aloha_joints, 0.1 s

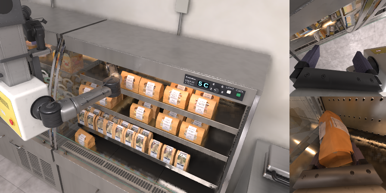R joints 92 8 -96 61 78 -19 -163, 746 104 1292, 63 68 -37, 73 -68 1, 64. L joints 15 125 26 117 -43 99 14, 288 357 1525, 14 -1 -99, -38 -92 -4, 94. Torso joints 501. Base. Camera -369 -1125 2065, 66 52 -54, 65 -76 6
[0.259, 2.182, 0.457, 2.035, -0.748, 1.721, 0.251, 1.00, 1.614, 0.134, -1.670, 1.058, 1.365, -0.329, -2.838, 0.69, 0.501, 0.000, 0.000, 0.000]

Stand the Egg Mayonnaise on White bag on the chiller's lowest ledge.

[0.258, 2.182, 0.457, 2.035, -0.748, 1.721, 0.251, 1.00, 1.599, 0.157, -1.639, 1.097, 1.191, -0.270, -2.693, 0.68, 0.501, 0.000, 0.000, 0.000]
